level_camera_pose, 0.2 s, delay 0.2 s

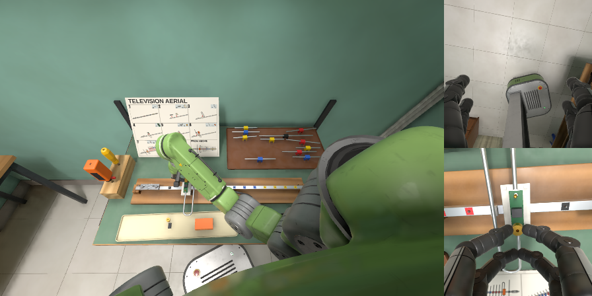R -155 689 332, 0 100 8, -100 0 2, 10, tips 18 -13 146, 18 13 146, -18 6 143, -18 -6 143. L -484 637 -311, 0 100 0, -15 0 99, 126, tips 18 74 147, 18 -74 147, -18 -74 147, -18 74 147. Base. Head -25 55. Camera 771, 0 82 57, 100 0 0
R461672333500600508400500502010t500500500i500500500m500500500r500500500 L379659172500600500485500599126t500500500i500500500m500500500r500500500 B500500500 E500500

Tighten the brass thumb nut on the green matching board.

R464672332505600506421500561000t500508497i500489496m500495498r500505498
